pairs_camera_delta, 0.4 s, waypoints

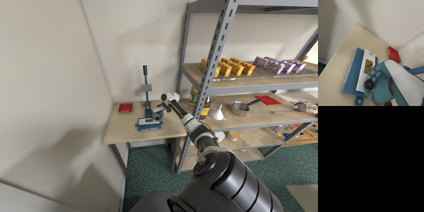R -13 97 836, -1 78 62, -99 -9 10, 21, tips 14 28 124, 24 64 126, 6 64 125, -10 42 56, -22 41 52. Base. Head -44 38. Camera 658, 1 -78 -63

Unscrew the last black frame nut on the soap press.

position x=-1 y=+0 z=+1 rotation rx=+0.1 ry=-23.5 rz=-18.1 grip=-15 thumb thumb_x=+1 thumb_y=+7 thumb_z=-2 index index_x=-1 index_y=-5 index_z=-1 middle middle_x=+0 middle_y=-4 middle_z=-2 ring ring_x=+0 ring_y=+1 ring_z=-1 little little_x=+0 little_y=+0 little_z=+0 | base forward=+0 left=+0 turn_left=+0.0
